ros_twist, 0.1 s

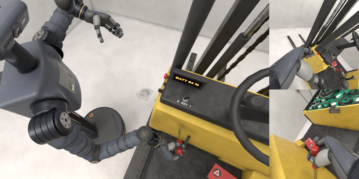R 543 -464 1048, 92 -9 -39, -25 -89 -37, 6, tips 28 33 123, 23 53 123, 7 56 125, -10 42 56, -22 42 51. L 382 59 1386, 18 -83 -53, -92 -33 21, 87, tips 15 4 124, 21 -96 126, 4 -99 125, -12 -99 122, -28 -99 105. Camera 338 -421 1766, 12 45 -89, 94 -34 -4

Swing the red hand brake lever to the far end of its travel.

right_twist: {linear: {x: -0.048, y: -0.005, z: 0.046}, angular: {x: 0.00, y: 0.00, z: 0.01}}
right_gripper: {position: 0.024}
right_thumb: {thumb_x: -0.038, thumb_y: -0.070, thumb_z: 0.008}
right_index: {index_x: 0.010, index_y: 0.087, index_z: 0.009}
right_middle: {middle_x: 0.000, middle_y: 0.087, middle_z: 0.006}
right_ring: {ring_x: 0.001, ring_y: 0.000, ring_z: 0.011}
right_little: {little_x: -0.005, little_y: -0.001, little_z: 0.016}
left_twist: {linear: {x: 0.134, y: -0.029, z: -0.137}, angular: {x: 0.25, y: -0.65, z: -0.52}}
left_gripper: {position: 0.079}
left_thumb: {thumb_x: 0.001, thumb_y: -0.028, thumb_z: 0.003}
left_index: {index_x: 0.000, index_y: 0.014, index_z: 0.000}
left_middle: {middle_x: 0.000, middle_y: 0.017, middle_z: 0.000}
left_ring: {ring_x: 0.000, ring_y: 0.018, ring_z: 0.000}
left_little: {little_x: 0.000, little_y: 0.010, little_z: 0.001}
